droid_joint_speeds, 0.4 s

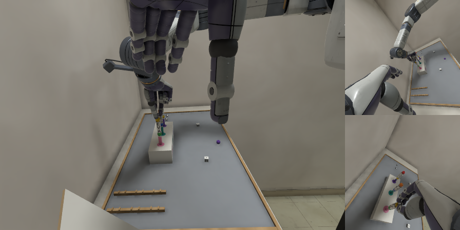R joints 89 20 -109 78 82 -106 161, 564 -185 191, 0 0 -100, -23 -97 0, 4, tips 14 35 125, 24 54 126, 6 55 125, -10 43 56, -22 41 51. L joints 42 49 -24 120 88 -75 -15, 479 151 363, 11 -23 -97, -40 88 -26, 96, tips 15 12 123, 21 -106 124, 4 -106 125, -13 -107 122, -28 -104 102. Torso joints 854. Base. Camera 493 349 408, 3 -92 -39, -100 -1 -7

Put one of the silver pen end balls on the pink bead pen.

[0.25, 0.35, -0.31, 0.89, -0.80, 0.66, -1.15, 0.74, 0.000, -0.026, -0.001, 0.001, 0.038, 0.001, 0.000, 0.028, 0.000, 0.000, -0.005, 0.008, -0.001, -0.003, 0.009, 0.02, 0.01, -0.01, 0.00, 0.01, 0.00, 0.01, 0.00, 0.000, 0.000, 0.000, 0.000, 0.000, 0.000, 0.000, 0.000, 0.000, 0.000, 0.000, 0.000, 0.000, 0.000, 0.000, -0.004, 0.000, 0.000, 0.000]
